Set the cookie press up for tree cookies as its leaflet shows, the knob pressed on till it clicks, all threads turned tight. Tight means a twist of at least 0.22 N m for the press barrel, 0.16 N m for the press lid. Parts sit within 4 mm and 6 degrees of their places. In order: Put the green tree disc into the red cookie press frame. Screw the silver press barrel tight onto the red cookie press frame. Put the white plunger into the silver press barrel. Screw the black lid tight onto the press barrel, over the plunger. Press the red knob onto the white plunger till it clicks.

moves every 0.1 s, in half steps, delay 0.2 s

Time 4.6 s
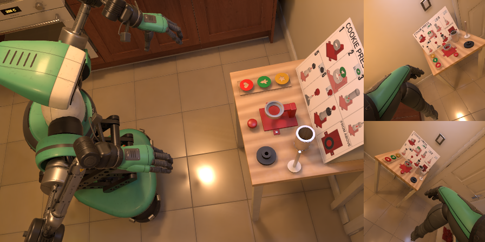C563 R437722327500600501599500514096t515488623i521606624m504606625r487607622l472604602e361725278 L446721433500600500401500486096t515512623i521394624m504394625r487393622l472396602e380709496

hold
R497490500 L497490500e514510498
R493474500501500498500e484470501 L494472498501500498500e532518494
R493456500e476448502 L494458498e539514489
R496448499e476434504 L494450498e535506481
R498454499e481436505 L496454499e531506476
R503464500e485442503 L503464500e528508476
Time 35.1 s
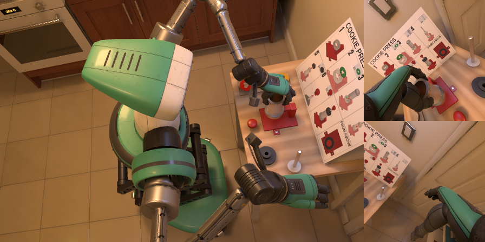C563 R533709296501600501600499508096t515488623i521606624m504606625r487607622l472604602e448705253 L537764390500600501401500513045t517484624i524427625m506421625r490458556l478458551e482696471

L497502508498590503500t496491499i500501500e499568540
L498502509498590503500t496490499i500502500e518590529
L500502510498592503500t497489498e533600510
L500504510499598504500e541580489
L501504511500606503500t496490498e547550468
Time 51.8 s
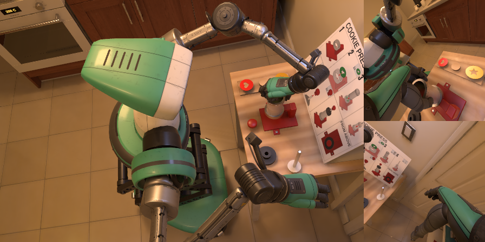C563 R533709296500600500600500508096t515488623i521606624m504606625r487607622l472604602e448704253 L539765396500600500592500461046t516484624i523426625m506420626r490459561l478460555e504710440

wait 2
L498500499500498500500t498498500m500502500
L496500495500494500500t500499500m500501500
L495500494500480500500t500501500i500499500m500499500
L495500494498460499500t500502500i500498500m500498500
L495500494498430499500t499502500i500497500m500498500e493498532
L495500496500404500500t499502500i500497500m500498500e487492550
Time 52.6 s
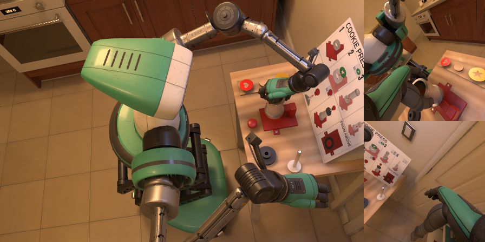C563 R533709296500600500600500508096t515488623i521606624m504606625r487607622l472604602e448704253 L539766395500600500596500471048t517485624i523425625m507419626r490459561l478460555e504710441

L497498498500392500500t499506500i500492500m500494499r500500501l500500501
L498498496498390499500t499507500i500489500m500493499r500500502l500500502e477524596
Re504504501 L499500494498390499500i500490500r500501503e471542604
L504500498498388499500i500496500m500499500r500501503
L503496500498388499500i500501500r500500502l501500502e444486583
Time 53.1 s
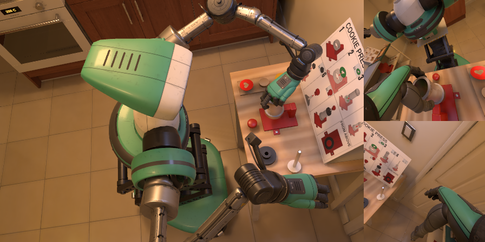C563 R533709296500600500600500508096t515488623i521606624m504606625r487607622l472604602e448704253 L538766394500600501581499558064t515492624i524414625m507412625r490459562l478460556e500711456

L497500500498394499500t500496500i500504500m500503500r500500503l501501503
L497496500500418497500t500492500i500509500m500508500r500500502
L499500502498446499500t500495500i500507500m500508500e465482529
L502500501498472499500t500494500i500504500m500503500r500500499l500500499
Lt500488499i499506500m499505499r500500497l500500498
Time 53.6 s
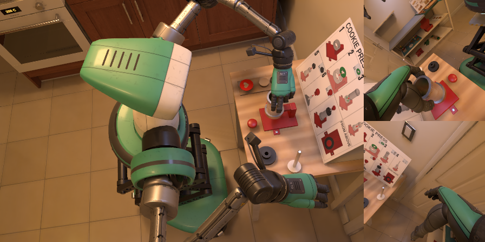C563 R533709296501600500600499508096t515488623i521606624m504606625r487607622l472604602e448705253 L538765393500600500501500600055t515488624i524418625m507417625r490460566l479461560e485710477

Lt501480497i499510499m499508498l501500497
Lt501481497i499510499m499509498r500500497l501499497
Lt501480496i499513499m500512498r500500497
Li499514499r500500497l501499497
Lr500500497l500500498
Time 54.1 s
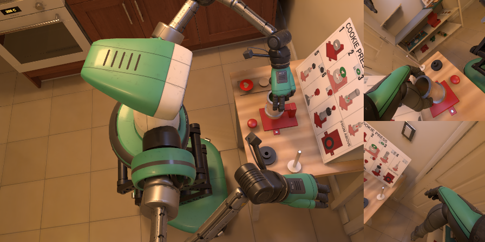C563 R533709296501600500600499508096t515488623i521606624m504606625r487607622l472604602e448705253 L538765393500600500497500600049t515483624i524419625m506418625r490460563l479461556e484709478

Lr500500497l500500498
L502500501500502500500t501480496l500500498
L502500501500508500500r500499497l500499498
L500500500500516500500
L500500500500522500500
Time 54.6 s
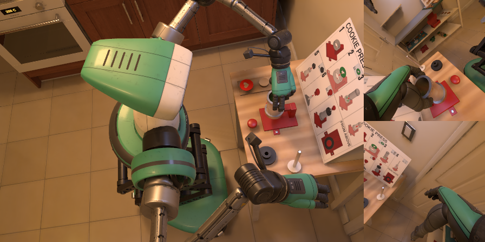C563 R533709296501600500600499508096t515488623i521606624m504606625r487607622l472604602e448705253 L538765393500600500500500600049t516483624i524420626m506419625r490460558l479460553e485710478

L499500502502528501500t498480496m500510498r499499499l500499499
L499500502502530501500
L499500502500530500500e517502481
L497500500500522500500t495480496r500498499
L496500502500516500500
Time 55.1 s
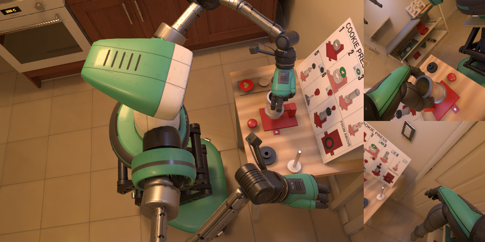C563 R533709296500600500600500508096t515488623i521606624m504606625r487607622l472604602e448705253 L539765393500600500523500597049t520483624i523419626m505420625r490459556l478459551e489712475

L499500502500496500500t492480496
hold
hold
hold
hold
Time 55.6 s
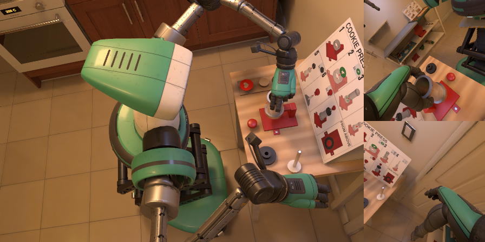C563 R533709296501600500600499508096t515488623i521606624m504606625r487607622l472604602e448705253 L538765393500600499523500597049t517483624i524419626m505420625r490457556l478459551e489712474

L499496502t496489498i500508499m501505499
Lt500499500i500501500m500501500
L499496502t500501500i500499500m500499500
L499492502t500502500i500499500m500499500
L499478502500498500500t500502500i500498500m500498500
L500464497500494500500t500503500i500498500m500498500
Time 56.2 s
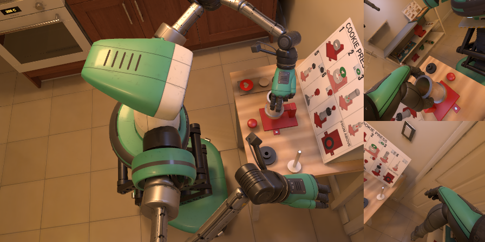C563 R533709296500600500600500508096t515488623i521606624m504606625r487607622l472604602e448705253 L539765393500600500524500597052t517485624i524417626m505418625r490457556l478459551e489712474

L502452484500486500500t500510500i500493500m500492500r500501502l500501502
L506448466500476500500t498497500i500499500m501501500r500503510l501502508e496464482
L513458434500460500500t499485499i500505500m501506499r500502508l501502506e501454466
L519472406500446500500t499482499m501509499r500501503l501500503e506448449
L523486391501436498500t499501500i500500499m500501500r500500503l500500503e505438431
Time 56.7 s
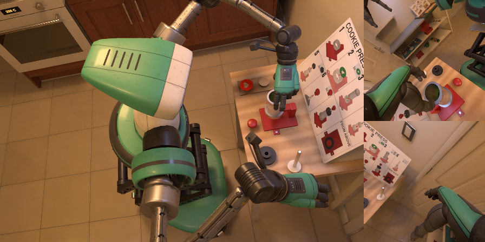C563 R533709297501600500600499508096t515488623i521606624m504606625r487607622l472604602e448705253 L540754388500600500509500600062t516490625i524412626m506414626r490459561l479460556e488707473

L524492387500430497500t499502500i500502499m500503500e504434412
L524502384500428497500t500499501i500507500m500508501e499436396
L524506387500434497500t500497500i500513500m500512500e497442379
L521514397500446497500t500496500i500512500m500505500e503468388
L518520411498460496500t500496500i500505500m500505500e514498410
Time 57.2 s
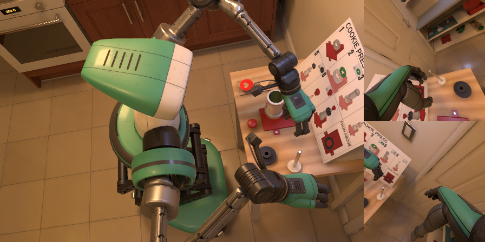C563 R533709296500600500600500508096t515488623i521606624m504606625r487607622l472604602e448705253 L547752356499600501445499584039t515479625i524424625m506427626r490460566l479461560e490688445

L512526439498478499500i500504500m500502500e518516443
L507522468498492499500t500497499i500501500m500502499l500500499e513514470
L501514488t501489497i499507499m500506498r500500498l500500498
L500504497t500497500i500501500m500502500r500500499l500500499
Lt501491498i499504499m500504499r500500498l501500499
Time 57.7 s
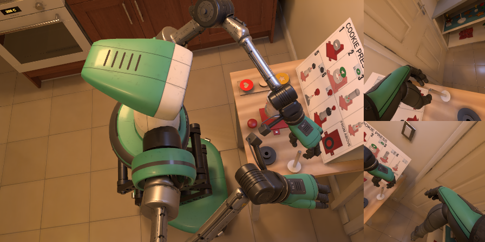C563 R533709296500600500600500508096t515488623i521606624m504606625r487607622l472604602e448705253 L550757342499600500430499572029t515475624i524431625m506431625r490460566l478461560e493690431

Lt499505501i500498500m500497501r500500501l501500501
Li500498501
Ll500500501
Lt500503501
L502500501
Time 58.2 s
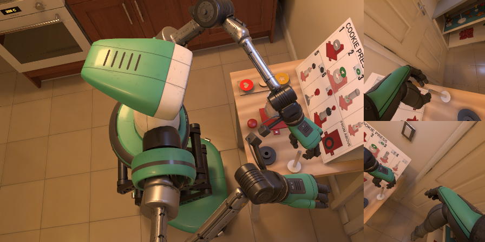C563 R533709296500600500600500508096t515488623i521606624m504606625r487607622l472604602e448705253 L550758342500600500430500572027t515474624i523431626m506432625r490460566l479461559e493690431

hold
hold
hold
L497510500
L494522501t500497500i500503500m500502500e508510503
L496532499t500495499i500504499e514518505
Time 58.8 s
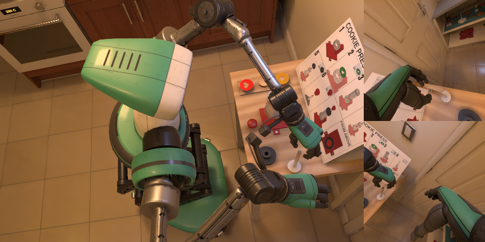C563 R533709296500600500600499508096t515488623i521606624m504606625r487607622l472604602e448705253 L550759342500600500430500572028t515475624i523431626m506432625r490460566l479461560e493690431

L497532500t500497500e516522505
L500524500t500495500i500506500m500505500e512516504
L500516500i500504500
L498506499t500496500i500504500m500505500
Lt500496500i500505500m500505500
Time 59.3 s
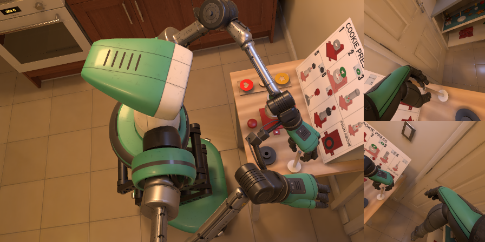C563 R533709296500600500600499508096t515488623i521606624m504606625r487607622l472604602e448705253 L550765342500600500430500572019t515470624i523437625m506436625r490460566l479461560e496694432

Lt500496500m500505500
Lt500496500i500505500m500505500
Lt500496500i500506500m500505500
Lt499500500m500501500
Li500505500
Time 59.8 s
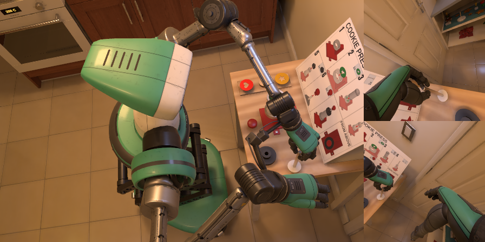C563 R533709296500600500600500508096t515488623i521606624m504606625r487607622l472604602e448705253 L549766342500600500430500572007t515465625i523444626m506442626r490460566l479461560e496694432

Lt500492498i499502499m500504498
Lt501485495i499503498m500507497r500500497l500500497
Lt502485495l501500497
L499496502i499505498m499508497r500500497
L500480500t501488496r500500497l501499498
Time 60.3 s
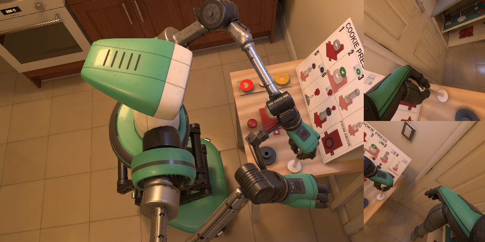C563 R533709296500600500600500508096t515488623i521606624m504606625r487607622l472604602e448705253 L549766342500600500430500572003t515463624i523447625m507443626r490460564l479461557e496694432

L500460500500498500500r500500497l500500498
L500434500500492500500l500500498
L499410504500484500500t500488496i499505498m500509496r500500497l500500498e473466499
L494398521501472498500t500486495i499506497l500499498e461454508
L489394540500460497500t500484494m500510495r500499497l500499498e466464527
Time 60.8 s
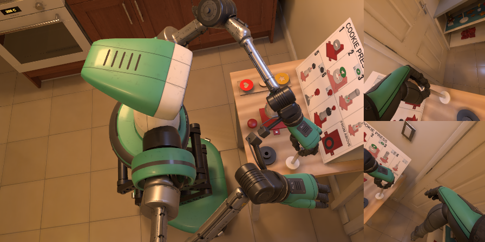C563 R533709296500600500600500508096t515488623i521606624m504606625r487607622l472604602e448705253 L550755342500600500427500569002t516462624i523447625m506443626r490460560l479460555e495692433

L486400565500450497500m499511495l500499498e475478549
L482412585500444497500l500499498e478488559
L480422598501442496500r499499499e466480554
L478432604502442497500e464482550
L477440606501444498500e474494553
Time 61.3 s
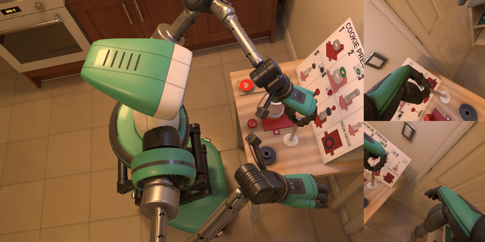C563 R533709296500600500600500508096t515488623i521606624m504606625r487607622l472604602e448705253 L545728360503600500404503527001t516462624i524449624m506443626r490459557l478459551e484683445

L477452606503450500500m500511494r500499499e484508556
L480468598503462500500e487514553
L484484583503472500500
L489498560503482500500
L492506540503490500500
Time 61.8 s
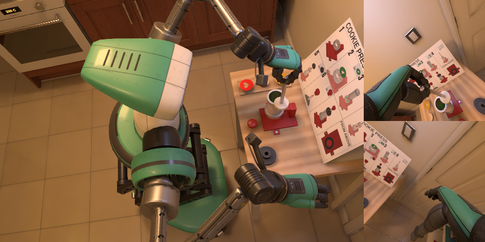C563 R533709296500600500600500508096t515488623i521606624m504606625r487607622l472604602e448705253 L540717385505600502401505489001t516462624i524449624m506443626r490458556l478459551e479683457

L494516524
L497522513
L498516506
Lt498485494i499504499m499512494r500499500
L500500500
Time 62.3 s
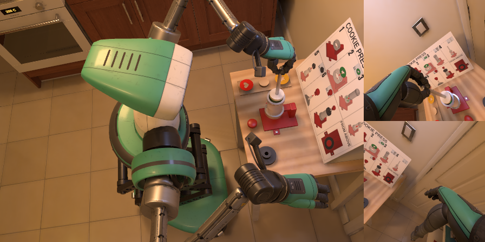C563 R533709296500600500600500508096t515488623i521606624m504606625r487607622l472604602e448705253 L538720393505600503402506483001t516462624i524449624m506443626r490458556l478459551e476686464

hold
hold
L500502500
L500506500
L498510499
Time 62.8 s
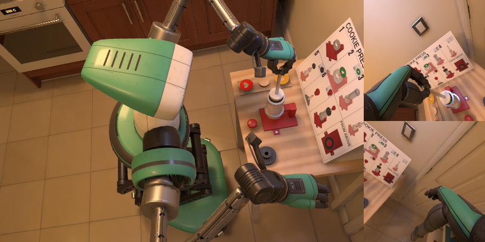C563 R533709296500600500600499508096t515488623i521606624m504606625r487607622l472604602e448705253 L538720393505600503402506483000t516461624i524449625m506443626r490457556l478459551e476686465

L498510499
L500508500
L500508500
L500508500
L499508502
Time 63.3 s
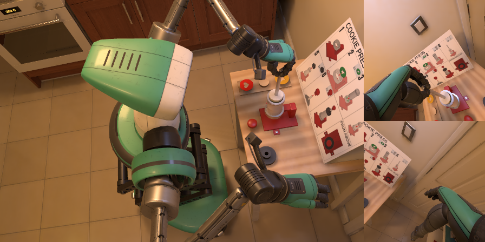C563 R533709296500600500600499508096t515488623i521606624m504606625r487607622l472604602e448705253 L538723393505600504402506483000t516461624i524449625m506443626r490457556l478459551e477686465

L499508502
L500508500
L500504500i498503499m499513493
hold
hold
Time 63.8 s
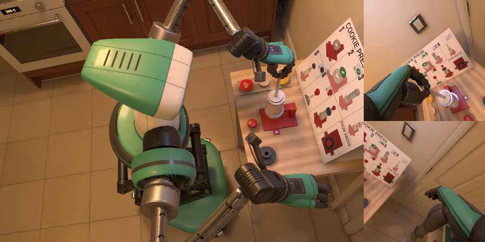C563 R533709296500600500600499508096t515488623i521606624m504606625r487607622l472604602e448705253 L538725393505600504402505483000t516461624i524449625m506443626r490457556l478459551e478687465

hold
hold
L498516499
L498534499t497486495e503504502
L497550498e505506504
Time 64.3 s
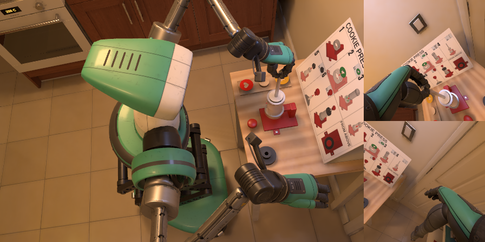C563 R533709296500600500600499508096t515488623i521606624m504606625r487607622l472604602e448705253 L538726393505600503402506483000t516461624i523448625m505444625r490457556l478459551e478687465

L497560498e509510505
L497564498e513514503
L498560499t497488496i500502499m501512494e513514503
L498548499t497489496i500501499m501511494e512512501
L498536499t497490497m501510495e507508500
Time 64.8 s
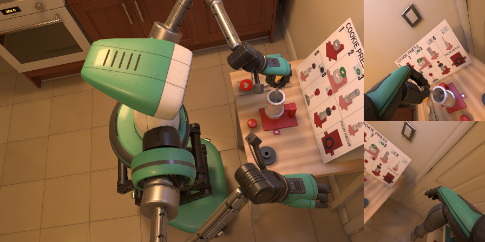C563 R533709296500600500600500508096t515488623i521606624m504606625r487607622l472604602e448705253 L538742392505600503402506483001t515462624i523449625m505444625r490457556l478459551e480690466

L500524500t497489496i500499500m499509495
L499516502m499510495
L499506502
hold
Lt498488496i500502500m499512494
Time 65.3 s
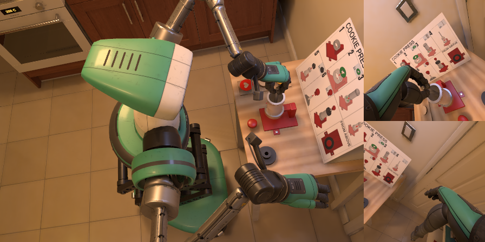C563 R533709296500600500600499508096t515488623i521606624m504606625r487607622l472604602e448705253 L538748392505600503402506483002t515462624i523448624m506443626r490457556l478459551e482692466

L500502500t498486495m499513494
Lt499489496m499510495
L500500500t499496499i500500499m500503499
L500496500t500501500i500499500m501500500
L498482499499498502500t500501500i500498500m501499500
L498470493500494500500t500502500i500498500m501499500
L492472474500488500500t500502500i500497500m500498500
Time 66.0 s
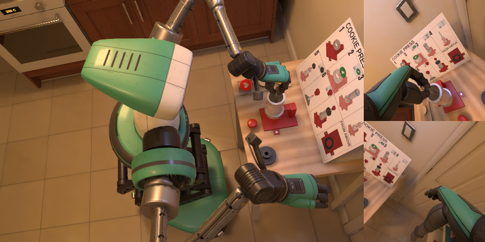C563 R533709296500600500600500508096t515488623i521606624m504606625r487607622l472604602e448705253 L537747392505600503402505482004t515464624i524448625m506441626r490457556l478459551e482691466

L487486452500482500500t500505500i500492500m500495499r500500501l500500501
L479512429499472502500t500511500i500486501m500490499r500502503l500500503e524472410
L476538413499460502500t500515500i500482501m500486499r500503504l500501503e532478383
L476558410499450502500t500518500i500481501m500484500r500503505l501502505e536494368
L475572415497446500500t500518500i500481500m500483500r500501506l500501503e534514367
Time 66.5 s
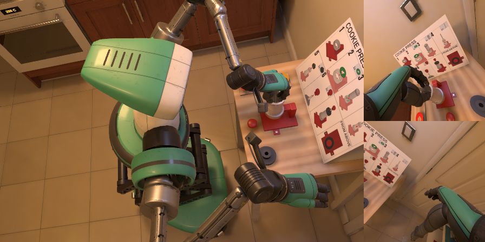C563 R533709296501600500600499508096t515488623i521606624m504606625r487607622l472604602e448704253 L533747378503600503408504460026t515474624i524434625m507431625r490459559l478459553e487686447

L477582424497444500500t500518500i500482500m500482500l500500503e543548382
L478590433497444500500t500519500i500482500m500482500r500499503l500500502e558590401
L483598444496448499500t500516500i500485500m500485500r500500502e563618422
L486602456496454499500e554630440
L488596470497464500500l500500501e536620460
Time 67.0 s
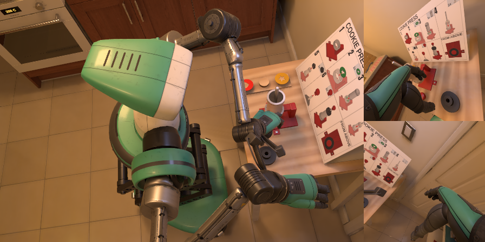C563 R533709296500600500600499508096t515488623i521606624m504606625r487607622l472604602e448705253 L528770358501600502440502420082t515502625i524405626m507404625r490460565l478460558e501703417

L491584483497476500500e522600474
L496560492498488499500e513572490
L498540499l501501501e508552499
L500518500e504528501
L500504500
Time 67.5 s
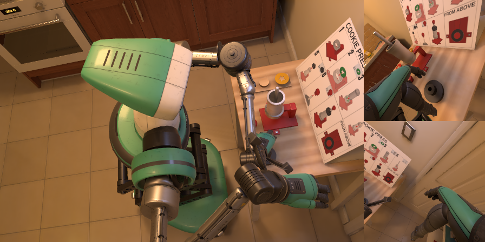C563 R533709296500600500600500508096t515488623i521606624m504606625r487607622l472604602e448705253 L526790353500600501457501410090t515506625i524401626m507401625r490460566l478460559e507728411

hold
hold
L504512505e504518505
L505526509t500498500i500502500m500503500e505534509
L504534508i500501500m500502500e504534505
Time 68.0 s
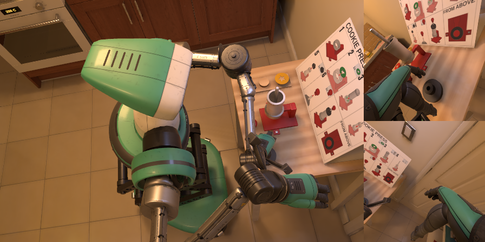C563 R533709296501600500600499508096t515488623i521606624m504606625r487607622l472604602e448705253 L526791353500600501457501410090t515506625i524401626m507401625r490460566l479461560e507728411

L500534503t500493501i500503500m500504500r500499498l500499498e502532501
L500528500t500497500i500503500m500504500r500499500l500499500e500526500
L498520499t500493500i500508500m500509500
Lt500492499i500510500m500511500r500500501l500501501
L499502502t500491499i500509499m500505500
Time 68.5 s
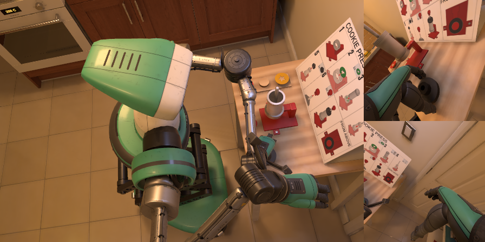C563 R533709296500600500600499508096t515488623i521606624m504606625r487607622l472604602e448705253 L527799354500600501457501410080t515501625i524405626m507405625r490459565l479460559e507737413

Lt500498500i500503500m500504500
Li500499500m500501500
Lt501494500i500501500m500504499r500500499l500499499
Lt501488500i499505500m500506499r500500497l501500497
Lt501486500i499506500m500507499
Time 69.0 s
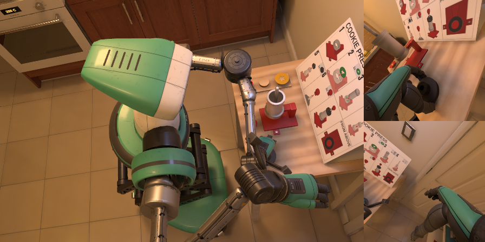C563 R533709296500600500600500508096t515488623i521606624m504606625r487607622l472604602e448705253 L527800354500600501457501410069t515496625i524412626m507413625r490460566l479461559e507738413

L500500500i499507500m500508499r500500497l501499497
L500496500t500487499r500500497l501500497
L500478500
L500456500500496500500i500506500r500500497l500500498e500468500
L500426500500486500500e495432494
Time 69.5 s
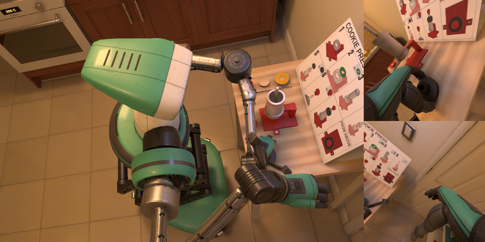C563 R533709296500600500600500508096t515488623i521606624m504606625r487607622l472604602e448705253 L527799354500600501457501410066t515494624i524414625m507413625r490460561l479461555e507737413

L500402503500476500500r499500497l500499498e487406487
L504386511500464500500e477392490
Re502498501 L507382518500456500500e466388489
L511384529500450500500r500499498l500499499e457390490
L512388540500446500500e449396494
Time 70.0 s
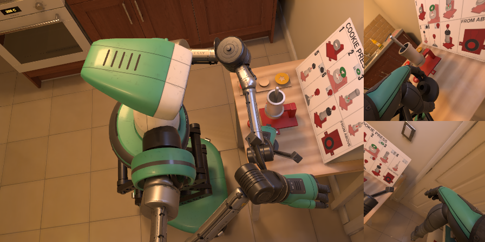C563 R533709296500600500600500508096t515488623i521606624m504606625r487607622l472604602e448704253 L528772356500600501482501402066t515494624i524414625m507413625r490460558l479460552e503712410

L518392552500444500500e442404496
L520398563500444500500e436414494
L523408576500446500500t499487500r500498499l500499499e436428494
L525420585500450500500e439442488
L528442592500458500500e456460494
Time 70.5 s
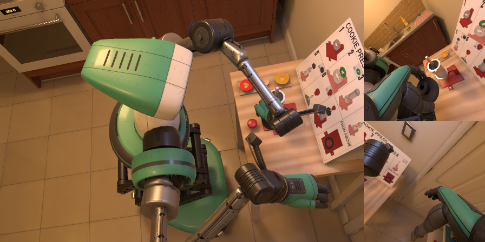C563 R533709296500600500600500508096t515488623i521606624m504606625r487607622l472604602e448705253 L532747369500600501528501404066t515494624i524414625m507413625r490459557l478459552e491691410

L528464592500466500500e478476509
L523496576502478501500e502492524
L515522552502488501500e517502533
L509532527e519506527
L504528508t501487500e513506515
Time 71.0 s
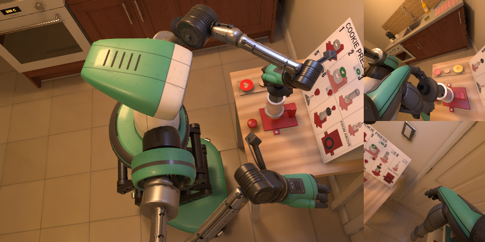C563 R533709296501600500600499508096t515488623i521606624m504606625r487607622l472604602e448705253 L538737391500600500556500417066t514494624i524414625m507413625r490457556l478458551e481681411

L498516499
hold
hold
L499500502
hold
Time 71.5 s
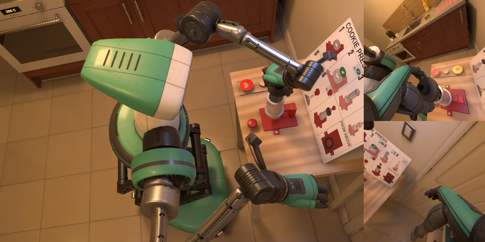C563 R533709296500600500600499508096t515488623i521606624m504606625r487607622l472604602e448705253 L539742393500600501557501418066t514494624i524414625m507413625r490457556l478458551e484682415

hold
L497502498
L494506498e505502509
L496508499e509504515
L497508500e510506513
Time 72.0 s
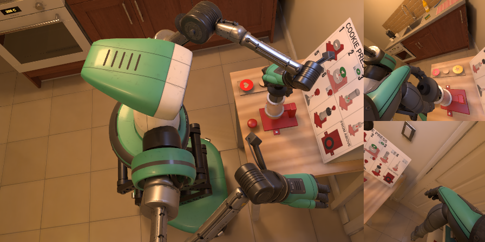C563 R533709296500600500600499508096t515488623i521606624m504606625r487607622l472604602e448705253 L538743393500600501557501418066t514494624i524414625m507413625r490457556l478458551e484682415

L500508500e509506512
L500508500t502486500i499506500e511508511
L500508500e510506510
L499508502e508506509
Le505504506
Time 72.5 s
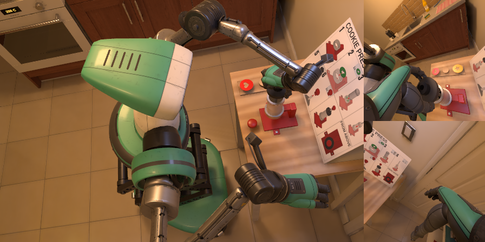C563 R533709296500600500600499508096t515488623i521606624m504606625r487607622l472604602e448705253 L538746393500600501557501418065t515494624i524414625m507413625r490457556l478458551e487684420

L500502500
hold
hold
L498514499e508508509
L497530500e519516517
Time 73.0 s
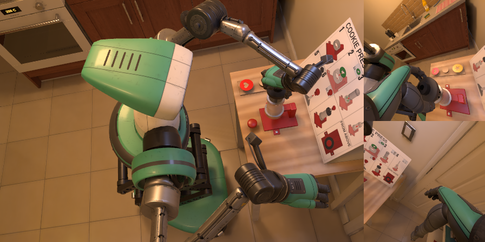C563 R533709296500600500600499508096t515488623i521606624m504606625r487607622l472604602e448705253 L538746393500600501557501418065t516494625i524414625m507413625r490457556l478458551e488685420

L499540502t499487500e524522521
L502542501e524522518
L500534500e517518511
L498522499
L498516499
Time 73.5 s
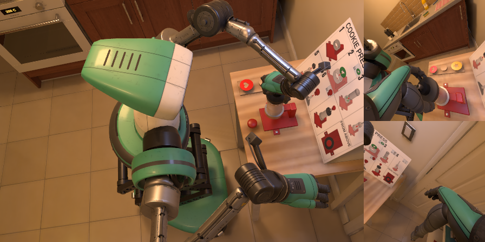C563 R533709296501600500600499508096t515488623i521606624m504606625r487607622l472604602e448705253 L538755393500600501557501418066t515494625i524414625m507413625r490457556l478458551e492689424

L500512500
hold
L500502500
hold
hold
L500502500499516502500e503502510
